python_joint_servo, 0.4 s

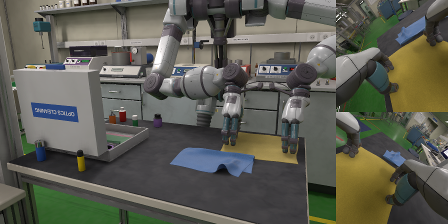R joints 42 8 -70 102 -3 -93 71, 522 195 20, 1 1 -100, 100 -1 1, 52, tips 21 22 153, 30 94 155, 5 95 155. L joints 44 76 -70 116 22 -43 68, 527 390 20, 1 0 -100, -100 1 -1, 51, tips 21 -22 153, 30 -94 155, 6 -94 154. Torso joints 552. Base. Camera 1510 387 377, -88 -41 -25, -42 91 -3
right.servo_j([0.734, 0.136, -1.222, 1.783, -0.055, -1.621, 1.235])
right.gripper.move(0.052)
right.move_thumb(0.021, 0.022, 0.153)
right.move_index(0.030, 0.094, 0.155)
right.move_middle(0.005, 0.095, 0.155)
left.servo_j([0.760, 1.322, -1.217, 2.031, 0.390, -0.748, 1.183])
left.gripper.move(0.051)
left.move_thumb(0.021, -0.022, 0.153)
left.move_index(0.030, -0.094, 0.155)
left.move_middle(0.006, -0.094, 0.154)
torso.move(0.552)
base.move(0.000, 0.000, 0.000)

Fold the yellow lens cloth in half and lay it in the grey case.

right.servo_j([0.736, 0.135, -1.224, 1.778, -0.058, -1.617, 1.236])
right.gripper.move(0.029)
right.move_thumb(0.023, 0.039, 0.150)
right.move_index(0.030, 0.083, 0.153)
right.move_middle(0.005, 0.088, 0.153)
left.servo_j([0.752, 1.321, -1.216, 2.025, 0.374, -0.730, 1.197])
left.gripper.move(0.029)
left.move_thumb(0.022, -0.038, 0.151)
left.move_index(0.030, -0.082, 0.153)
left.move_middle(0.006, -0.088, 0.153)
